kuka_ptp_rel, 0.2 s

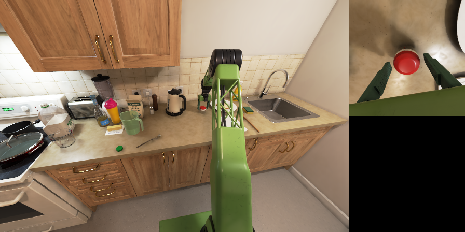R joints 15 47 81 0 53 -17, 955 -244 964, 0 0 -100, 3 -100 0, 82. Torso joints 628. Base. Head -9 35. Camera 27 181 1566, 81 -12 -58, -15 -99 0

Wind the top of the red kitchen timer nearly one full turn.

PTP_REL {A1 0.01, A2 0.10, A3 -0.06, A4 -0.01, A5 -0.02, A6 0.00}
